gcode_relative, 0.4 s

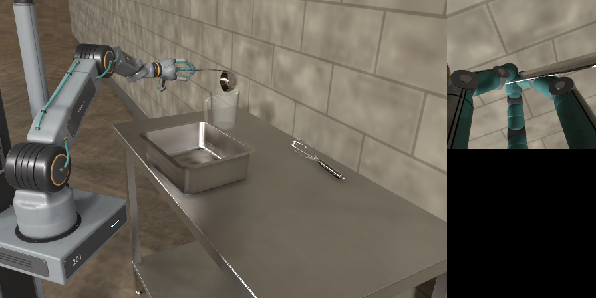R 108 841 216, 56 82 -9, -51 43 74, 1, tips 0 -13 146, -2 1 143, -9 -5 145. Camera 794 -723 604, -30 87 -40, 94 33 2

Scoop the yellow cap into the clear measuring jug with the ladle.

G91 G1 X-4.5 Y1.0 Z-25.7 A-1.6 B-6.9 C0.0 S35.4
